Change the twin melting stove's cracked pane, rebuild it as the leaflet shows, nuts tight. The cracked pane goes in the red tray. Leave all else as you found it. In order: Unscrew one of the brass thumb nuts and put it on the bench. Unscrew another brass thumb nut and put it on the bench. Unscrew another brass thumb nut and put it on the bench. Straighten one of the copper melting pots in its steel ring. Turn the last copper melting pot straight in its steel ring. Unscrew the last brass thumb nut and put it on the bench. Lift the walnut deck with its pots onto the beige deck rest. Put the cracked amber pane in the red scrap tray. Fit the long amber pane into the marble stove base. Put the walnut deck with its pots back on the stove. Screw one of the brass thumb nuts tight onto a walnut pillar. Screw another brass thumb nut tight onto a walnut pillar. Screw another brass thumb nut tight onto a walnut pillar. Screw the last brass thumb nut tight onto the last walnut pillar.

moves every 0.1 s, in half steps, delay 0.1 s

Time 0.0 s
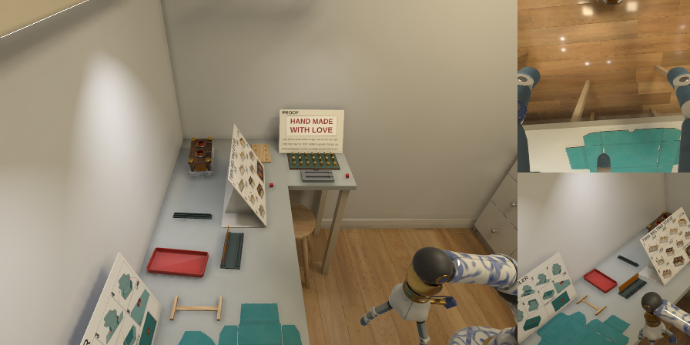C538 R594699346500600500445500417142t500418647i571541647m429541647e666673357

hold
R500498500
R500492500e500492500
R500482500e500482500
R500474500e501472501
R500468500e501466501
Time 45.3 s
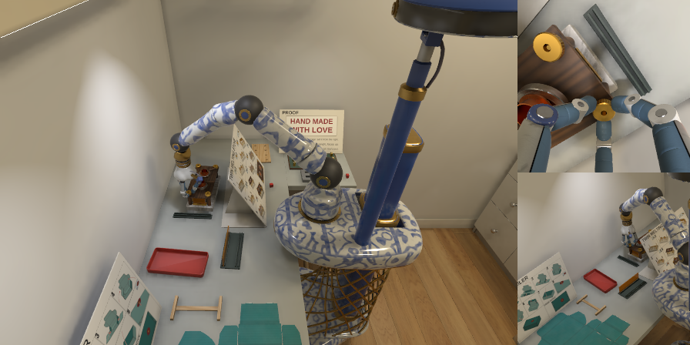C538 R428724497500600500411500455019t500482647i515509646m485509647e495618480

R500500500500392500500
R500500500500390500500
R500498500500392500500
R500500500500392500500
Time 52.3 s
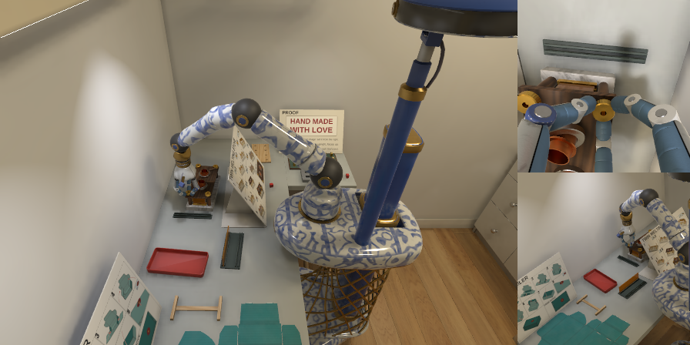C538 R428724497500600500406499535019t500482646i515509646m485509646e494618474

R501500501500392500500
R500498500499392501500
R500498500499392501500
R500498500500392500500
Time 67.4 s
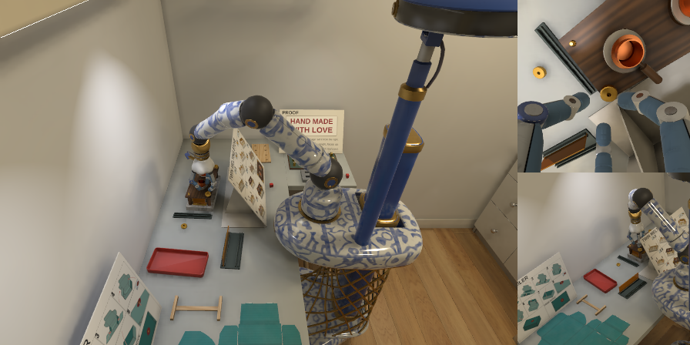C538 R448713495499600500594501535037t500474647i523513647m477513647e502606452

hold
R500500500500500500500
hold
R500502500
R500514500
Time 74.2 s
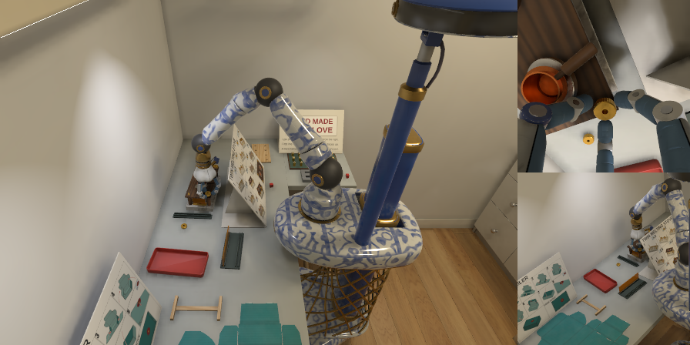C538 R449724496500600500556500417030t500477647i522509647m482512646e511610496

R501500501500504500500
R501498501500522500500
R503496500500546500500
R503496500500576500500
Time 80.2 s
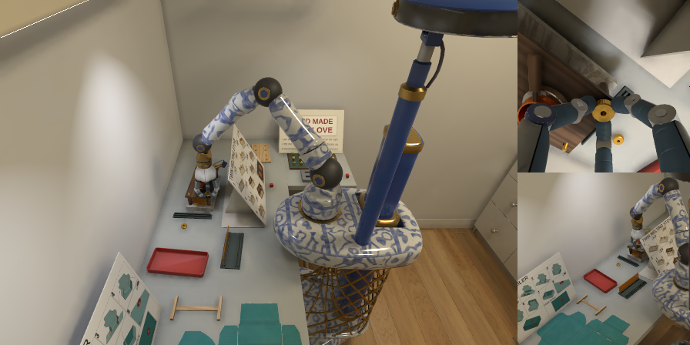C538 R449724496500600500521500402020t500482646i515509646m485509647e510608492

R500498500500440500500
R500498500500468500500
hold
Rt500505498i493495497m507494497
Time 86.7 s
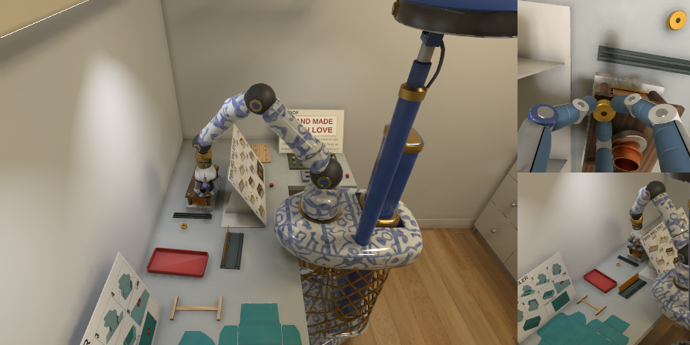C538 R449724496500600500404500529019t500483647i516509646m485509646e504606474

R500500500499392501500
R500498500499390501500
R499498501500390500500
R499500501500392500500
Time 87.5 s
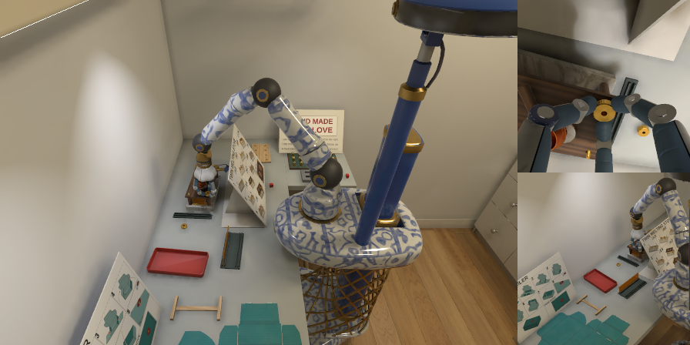C538 R449724496500600500480500402019t500483647i516509646m485509646e509607488

R500500500499396501500
R500498500499416501500
R499500499500440500500
R499500499500468500500
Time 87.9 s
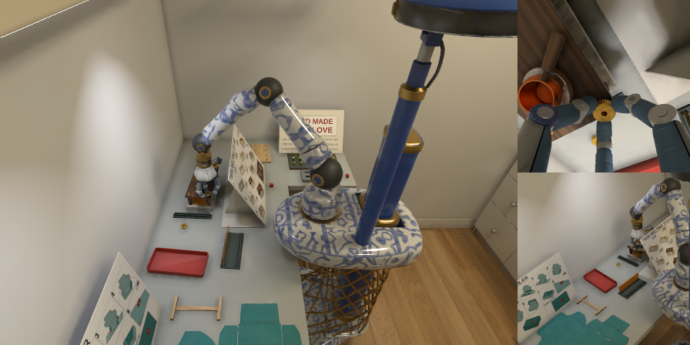C538 R449724496500600500548500412019t500483647i516509646m485509646e511609495

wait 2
Rt500507497i492494496m507495497
R500498500500500500500t500503499i497498499m502498499
Rt500499500i501500500m499500500
Rt500499500i501501500m499501500
Rt500498500i502501500m499501500
Rt500498500m498501500
Rt500494500i504502500m495502500
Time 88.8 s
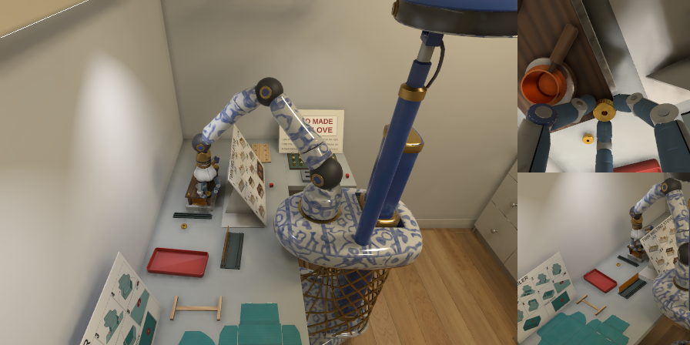C538 R449724496500600500556500417024t500481647i518510647m483511647e512609496

Rm496502500
hold
Rm499500500
R501500499500504500500
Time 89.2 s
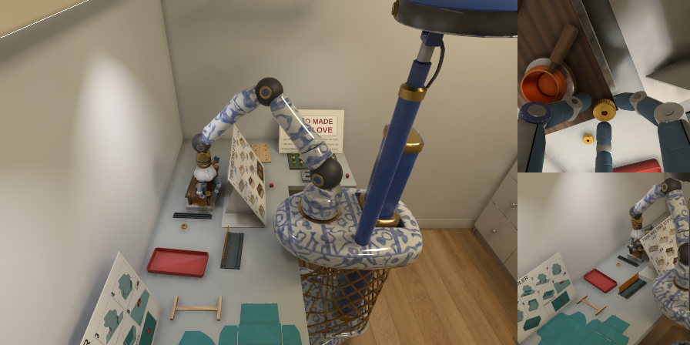C538 R449724496500600500556500417033t500475647i521512647m479512647e512609496

R501498499500524500500
R500496500500548500500
R500498500500576500500
R500500500500598500500
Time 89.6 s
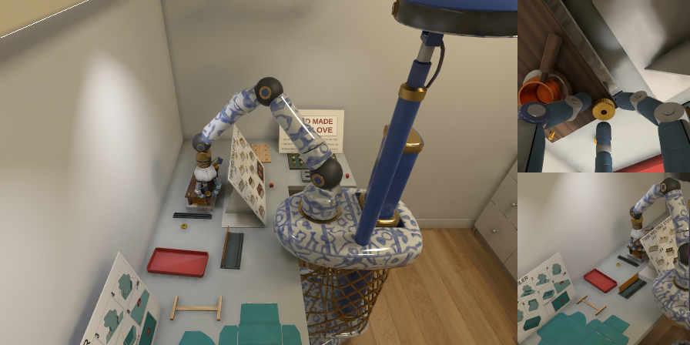C538 R449724496500600500533500405033t500475647i522512647m479512647e511608494

R500500500500606500500
R500500500500608500500
R500500500501608499500
R500498500500606497500
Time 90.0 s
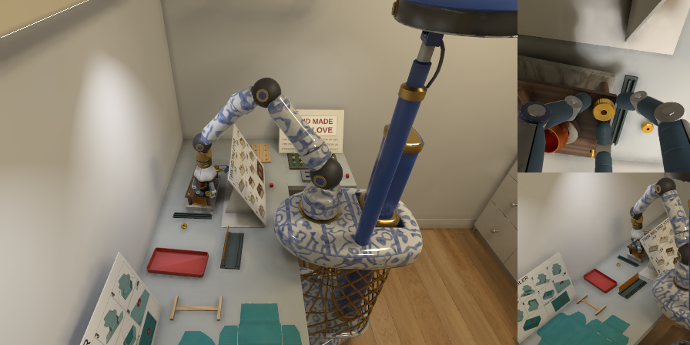C538 R449724496499600500454500411033t500475647i522512647m479512647e509606487

R500498500500608500500
R500500500500608500500
R500500500500608500500
R500500500501608499500
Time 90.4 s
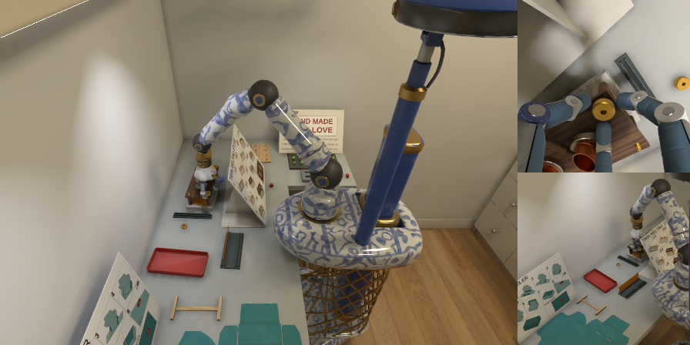C538 R449724496500600500403500474033t500475647i522512647m479512647e507605480

R500500500501608499500t500500499
R500502500500608500500
R501500501500608500500
R501500501500608500500
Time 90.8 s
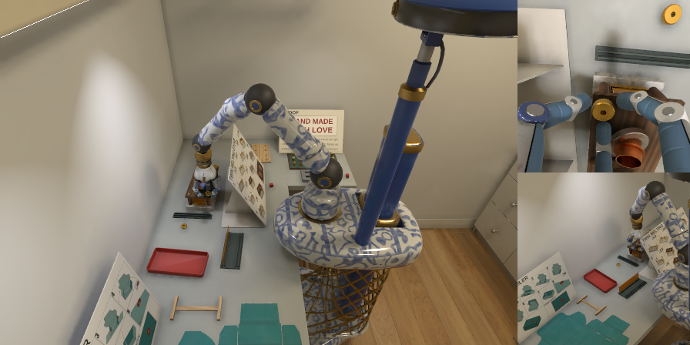C538 R449724496500600500416500554033t500475646i522512647m479512647e504605473

R500500500500608500500
R501500499500608500500
R500500500500606500500
R500500500501606499500
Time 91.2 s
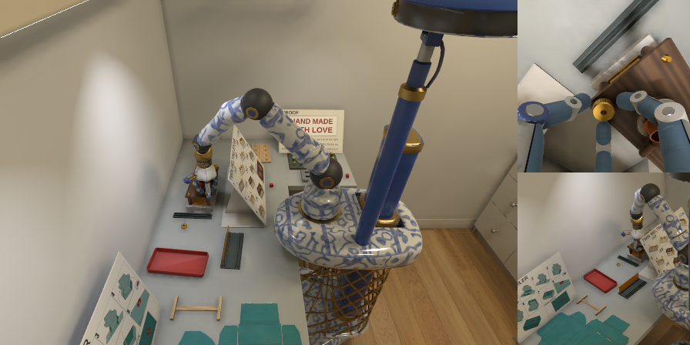C538 R449724496500600500484500599033t500475646i522512647m479512647e502606466

R500500500501608499500
R500500500500608500500
R501500501500608500500
R501500501501604499500i501502500
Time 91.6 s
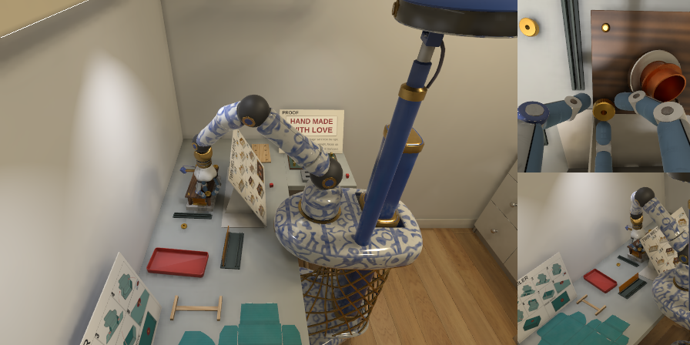C538 R449723496500600500562501579032t500475646i521511646m479512647e499608459

R500502500501584499500i500501500
R500502500500560500500t500502500i497499500m502499500
R500502500500532500500t500508500i492496500m507496500
R500500500500510500500t500504500i497498499m502499499
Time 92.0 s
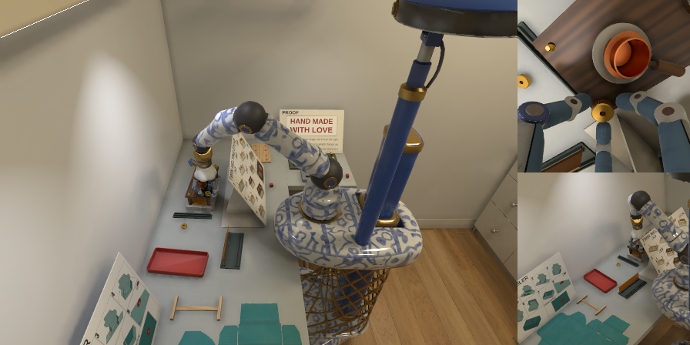C538 R449724496500600500594500533031t500476646i520512647m480511647e497611454

Rt500504499i494497498m506497498
R500500500t500506497i491495495m510494495
Rt500504499i494497498m507496498
R500500500500496500500t500503499i496497498m505497498
R500498500500476500500t500503499i495497498m506497498
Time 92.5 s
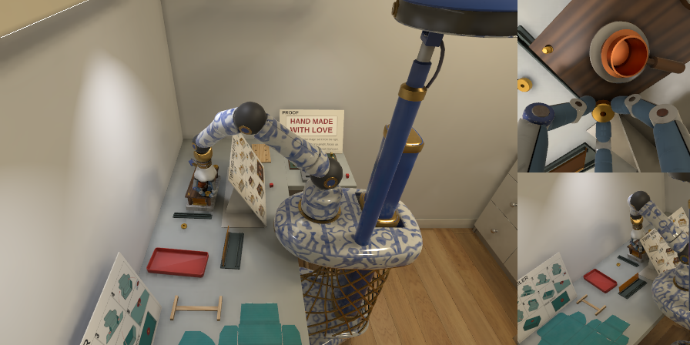C538 R449724496500600500595500531021t500481646i515509646m484509646e497611453

R500498500500452500500t500505498i494496497m507496497
R500500500500424500500
R500500500500402500500m508496497
R500500500499394501500t500506498i493495497m509496496
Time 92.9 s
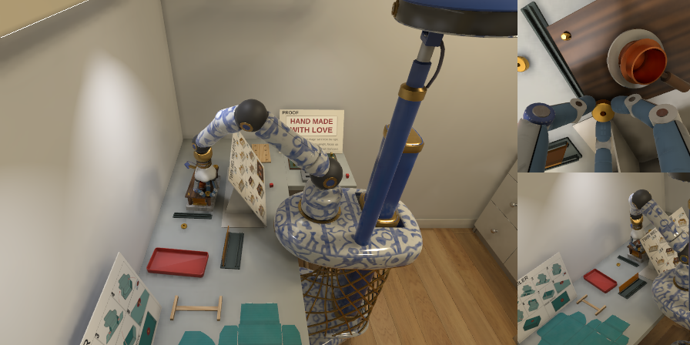C538 R449724496500600500578500562020t500481646i515509646m484509646e498610456

R500498500499392501500t500507497i492495496m510495495
R500500500500392500500i491494496m510495495
R500500500500392500500
R500498500499392501500
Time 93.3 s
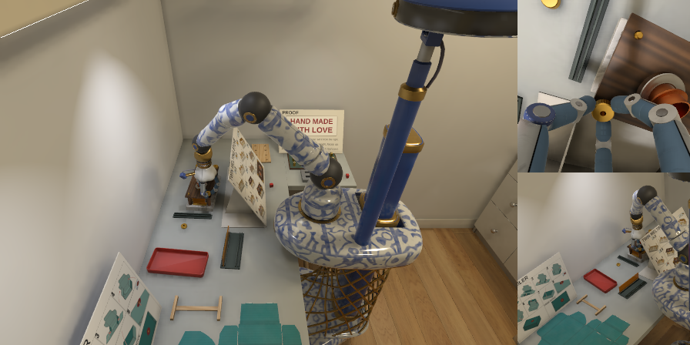C538 R449724496500600500508500600020t500481646i515508646m485509646e500607463

R500500500499392501500
R500500500500392500500
R501498499500392500500
R500498500499392499500
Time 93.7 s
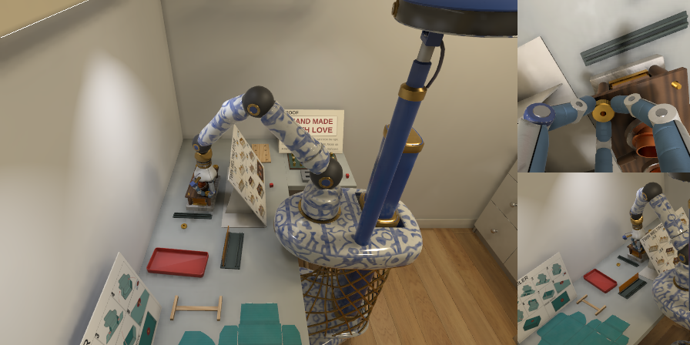C538 R449724496500600500431500573020t500481646i515508646m485509646e503606470

R500500500499392499500
R500500500499392501500
R500500500499392501500
R500500500500392500500i490496495m509494495
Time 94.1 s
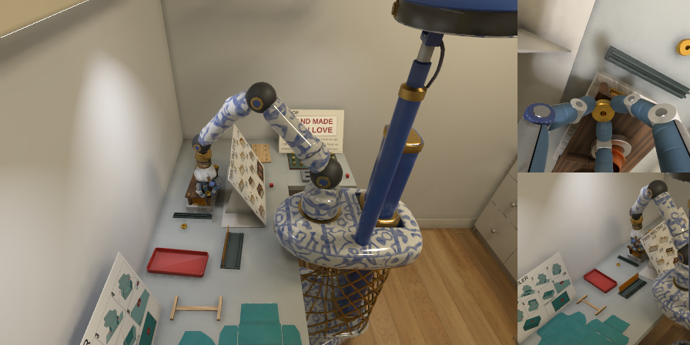C538 R449724496500600500400500498020t500481646i516508646m485509646e505605477

R500498500500392500500
R500498500500392500500
R500500500500392500500
R500500500499392501500
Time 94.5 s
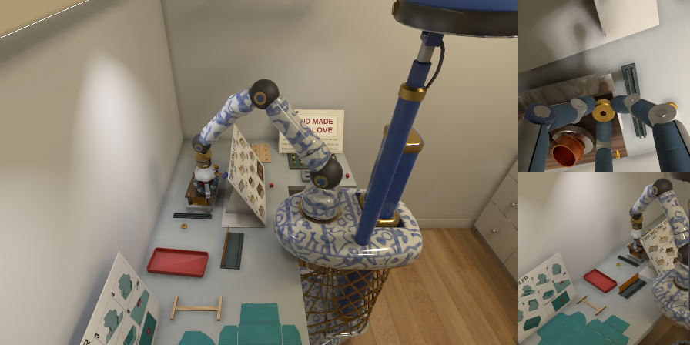C538 R449724496500600500434500425020t500481646i515508646m485509646e508606484

R500500500499392501500
R500500500500392500500
R500500500500396500500
R500498500499416501500
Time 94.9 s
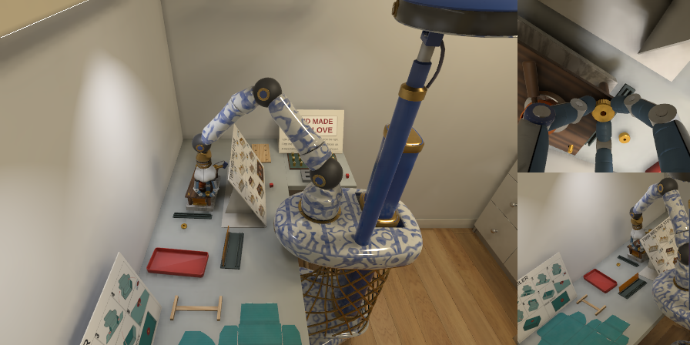C538 R449724496500600500511500401020t500482646i515508646m485509646e510608492

R500498500499440501500
R500494500501468501500m508493496
R500492500
R500494500
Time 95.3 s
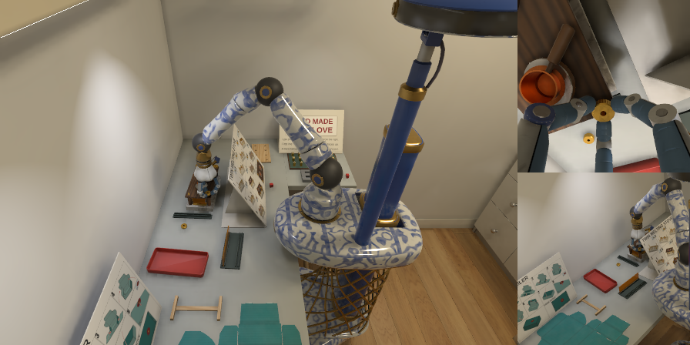C538 R449724496500600500556500417020t500482646i515508646m485509646e512609496

Rt500504498i493497497m506496497
Ri494497497
R500498500
R500496500
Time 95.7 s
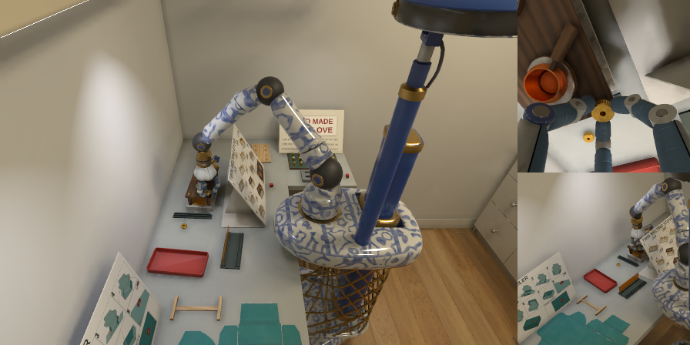C538 R449723496500600500556500417020t500481646i515509646m484508646e512608495

R500482500500502500500
R500468497499510499500
R496468480499536499500
R488478460500564500500
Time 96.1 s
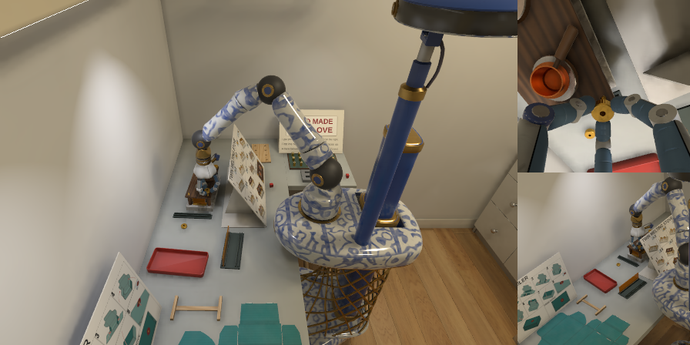C538 R449719496500600500553500415020t500481646i515508646m484508646e514607494

R482488441500580500500t500506498i493496497m507495497
R480496429500588500500i492496497m509495496
R479500425501590499500t500507497i491495496m510494495
R478502426500592497500
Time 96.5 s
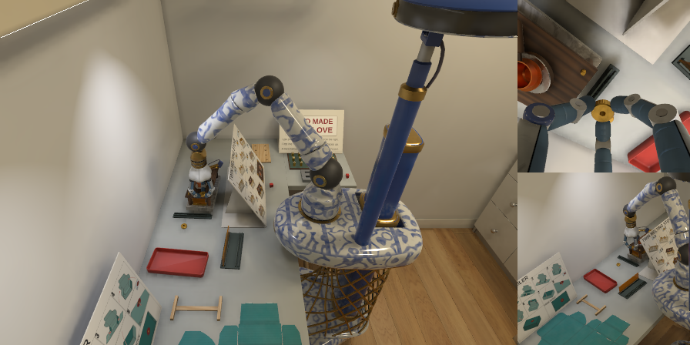C538 R446716484499600500499500400020t500481646i515508646m484508646e510604484

R482516438500592500500
R487532452500592500500
R492550473500592500500
R497566487500592500500
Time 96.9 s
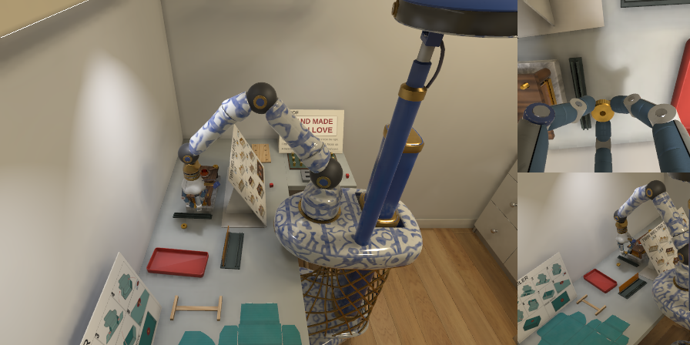C538 R442720470500600500434500425020t500481646i515508646m484508646e504605472

R499570496500588500500
R500568500500582500500
R501556501501568501500
R500544500501550501500
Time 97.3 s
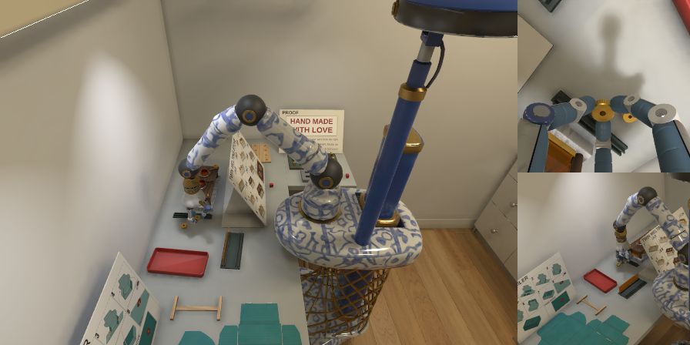C538 R441735469501600500402501482020t500481646i515508646m484508646e496613466

R501532499500530500500
R501524501499516501500
R500520500t500505498i492496496m508495496
R500518500t500504498i494497497m506496497
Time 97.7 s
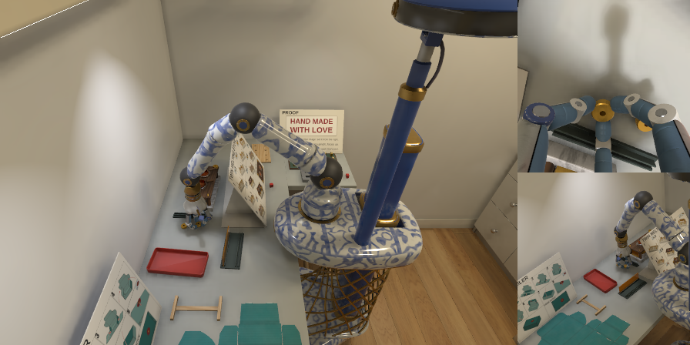C538 R441743469500600500400500509020t500481646i515508646m484508646e492617464

hold
hold
hold
hold
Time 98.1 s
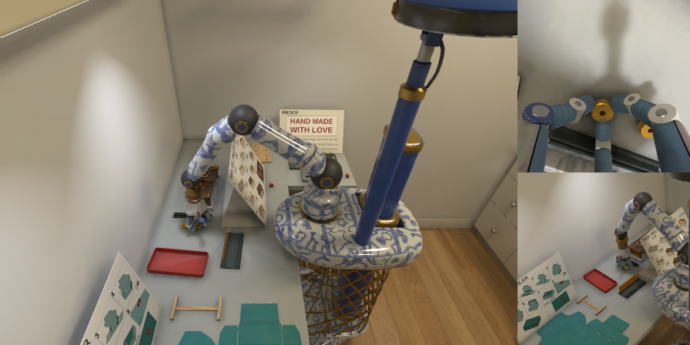C538 R441745469500600499400500509020t500481646i515508646m484508646e491619464

R500500500t500504499i495498498m504497498
Rt500501499i498499499m502499499
Rt500499500i501500500m499500500
Rt500499500i501501500m499501500
Rt500498500i502501500m498501500
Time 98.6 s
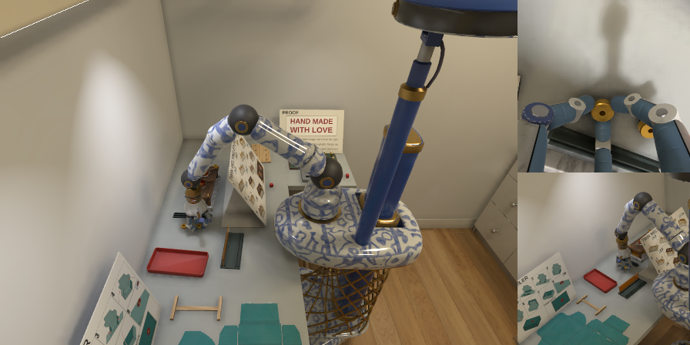C538 R441745469500600499400500509022t500480646i516508646m483509646e491619464

Rt500497500i502501500m498501500
Rt500495500i505503500m495503500
Ri505503500
Ri504503500m496503500
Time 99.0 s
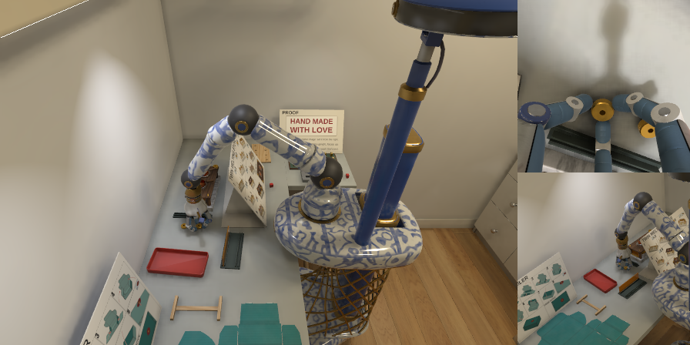C538 R441745469500600499400500509028t500476646i518510646m481510646e491619464

hold
hold
hold
R500480500500504500500
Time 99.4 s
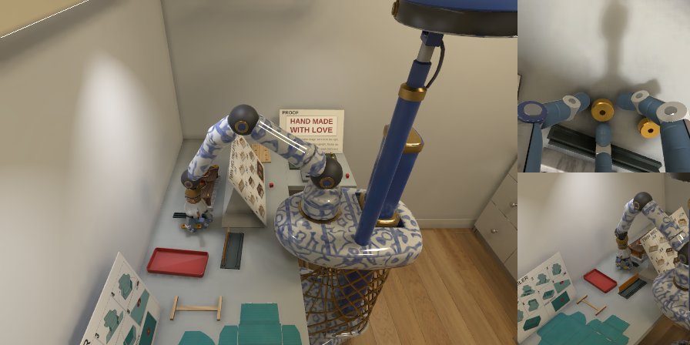C538 R441745469500600499400500509036t500474646i522512646m477513646e491619464

R500456500501514499500
R503430500501540499500
R500412500500566500500
R500400503500582500500
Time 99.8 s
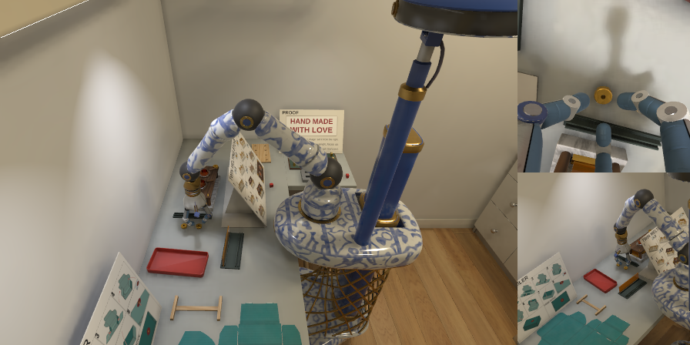C538 R441734469500600500405500531036t500474646i522513646m477513646e495613462

R498402510501588499500
R495422534500590497500
R491448562499592499500
R486476587500590500500
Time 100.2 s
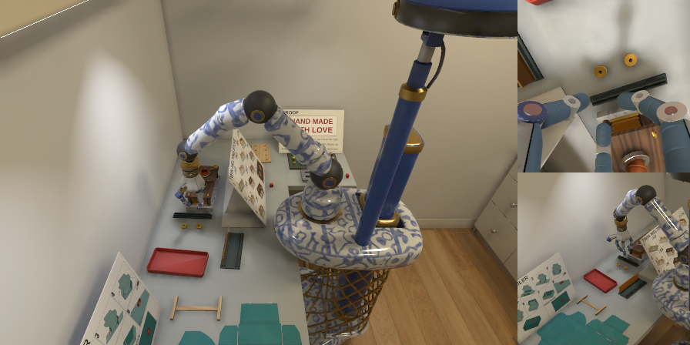C538 R441715474500600500445500584036t500474646i522513646m477513646e504604457

R484494600501588499500
R484502605501586499500
R485502607500586500500
R487500605500586500500
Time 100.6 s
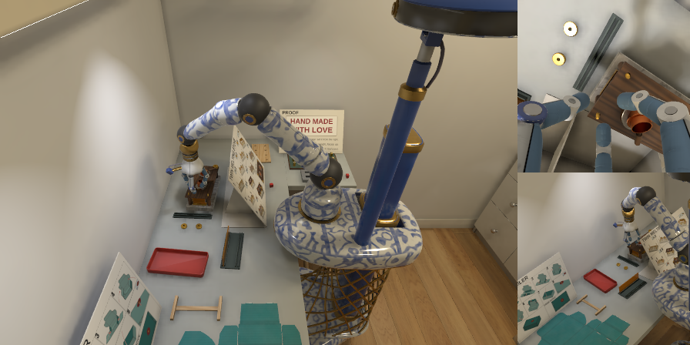C538 R437713496500600499510500600036t500474646i522513646m477513646e499608461

R485500604503584500500
R484502605503584500500
R485502607501586501500
R487502605501584501500
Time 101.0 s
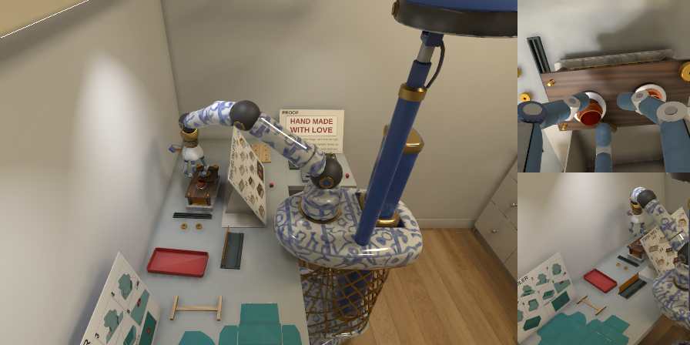C538 R434713519501600499569500573036t500474646i522513646m477513646e493618470

R485502601501582501500
R486502590501574501500
R488500574501560501500
R493500552501542501500
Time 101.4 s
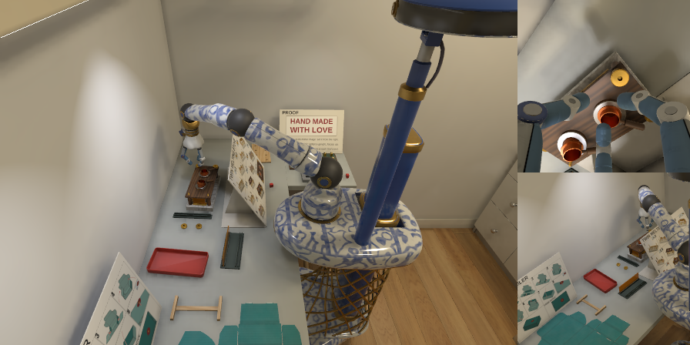C538 R431713540500600500598500522036t500474646i522513646m477513646e489632483

R495500531501526501500
R499500514500512500500
hold
hold
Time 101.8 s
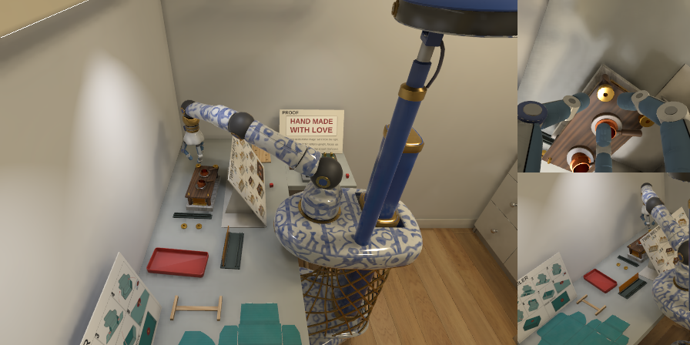C538 R431713546500600499600500505036t500474646i522513646m477513646e489639490

hold
R500514500
R501528501501500501500
R501534501
R501534499
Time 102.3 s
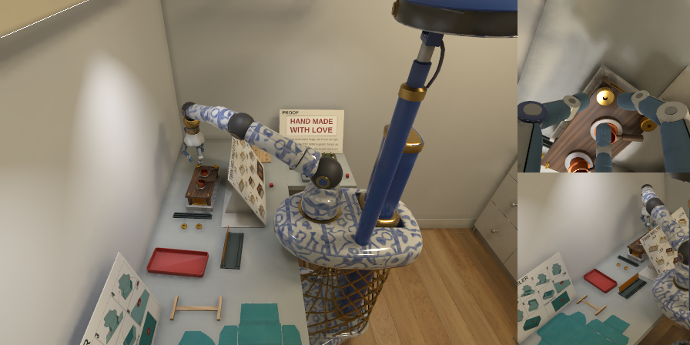C538 R431717546500600500600500505036t500474646i522513646m477513646e488640490

R503530500
R500522500
R500518500
R500514500
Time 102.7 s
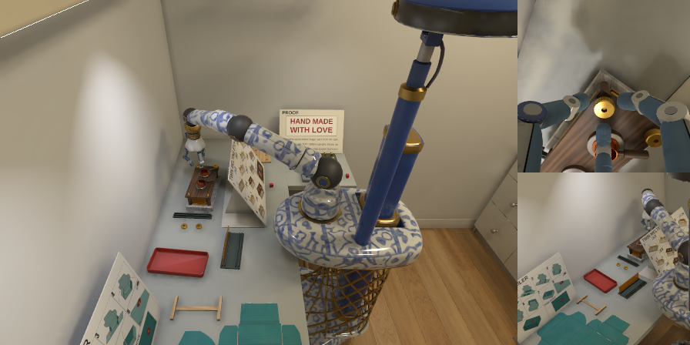C538 R431723546500600500600500505036t500474646i522513646m477513646e487642490

R500508500
Ri501501501
Rm500501501
Rm499501501
hold
R500500503m499501502
R500498503t500502500i497498499m501500501
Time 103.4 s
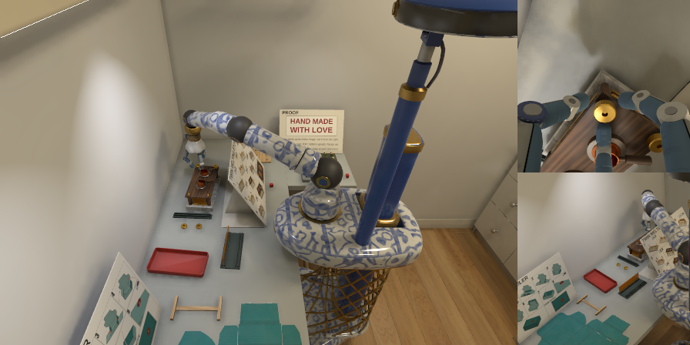C538 R431725546500600500600500505037t500474646i523513647m478513646e487643490

R500498500t500507501i492495500m506497501
Rt500511501i489494500m511494500
Rt500504500i497499499m504498499
Rt500505498i493496497m508495497
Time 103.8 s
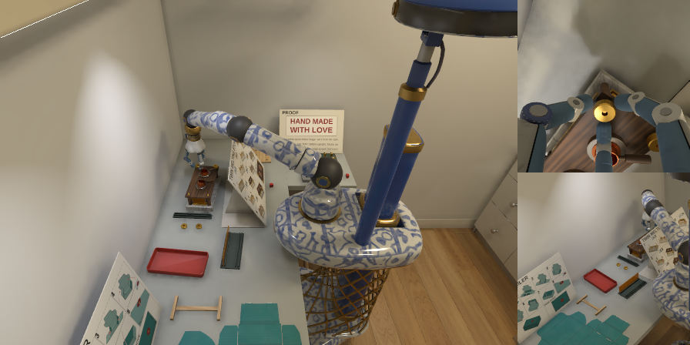C538 R431724546500600500600500505026t500480647i518510647m481511647e487643490

Rt500507495i488493493m511493493
Rt500510495i486492492m514492492
Rt500507497i489494495m511494495
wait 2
R500498500
R501498499500496500500
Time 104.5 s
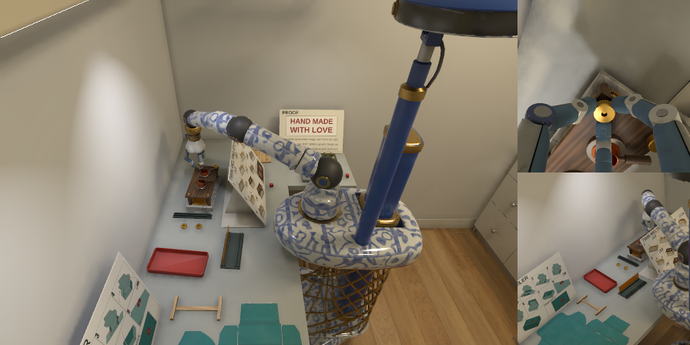C538 R431725546500600500600500505020t500483646i516509646m484509646e487643490

R501498499500476500500
R500498500500452500500
R500498500500424500500
R500498500500402500500i489493494m512495494
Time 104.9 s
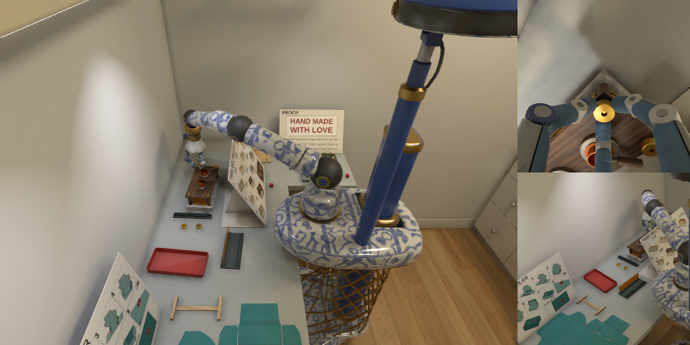C538 R431725546500600500597500523020t500483646i515509646m484509646e488642491

R500498500500394500500t500508496i487492493m514494493
R500498500500392500500t500510496i486491492m516493492
R500498500500392500500t500510495i485491491m516492491
R499498499499392501500
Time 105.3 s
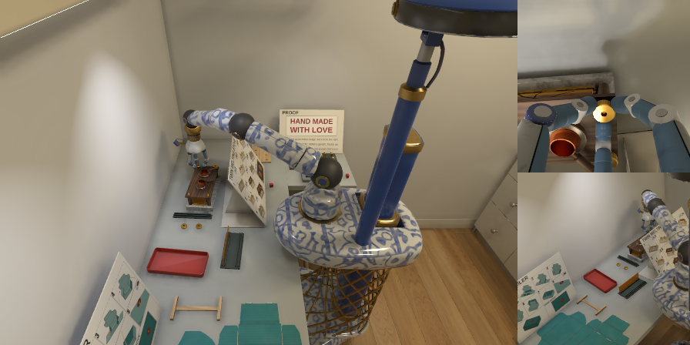C538 R431725546500600500552500585019t500483646i515509646m484509646e489641493

R500498500499390501500
R500498500500392500500
R499498499500392500500
R499498499500392500500
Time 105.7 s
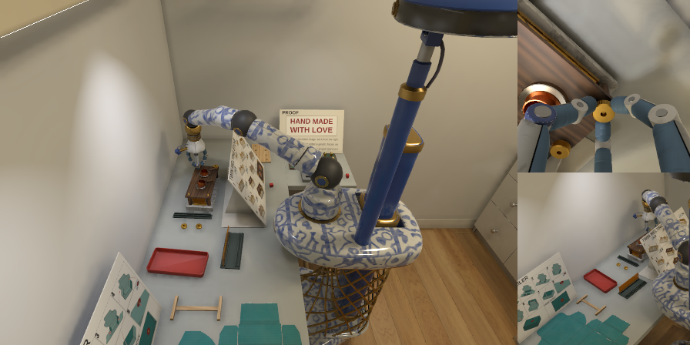C538 R431725546500600500472500596019t500483646i515509646m484508646e491639496

R500498500500392500500
R500498500499392501500
R499498499499390501500
R499498499500392500500
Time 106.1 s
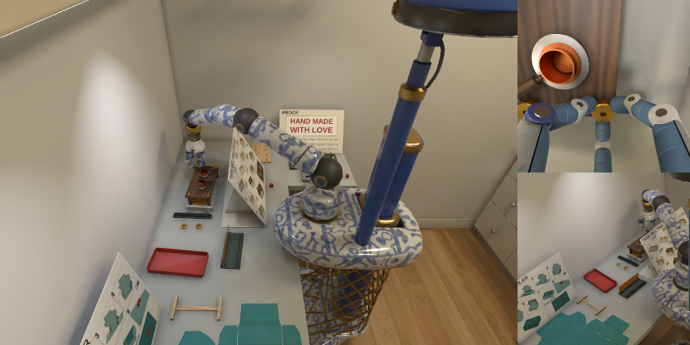C538 R431725546500600500410500544019t500482646i515508646m484508646e493638498

R499498499500392500500t500511495i486492492m516494492
R499498499500392500500
R499498499500392500500
R499498499500390500500
